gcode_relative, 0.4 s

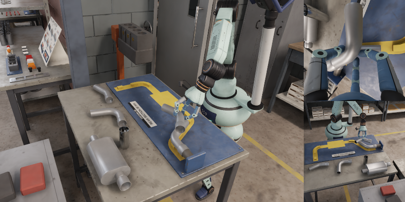R 428 217 114, 48 -12 -87, -86 15 -49, 29, tips 0 -33 146, 13 12 142, -11 12 142. Base. Camera 1010 924 748, -43 -73 -53, -87 49 4

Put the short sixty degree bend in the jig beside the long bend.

G91 G1 X-80.1 Y-43.6 Z12.6 A-1.4 B1.8 C-11.0 S13.4
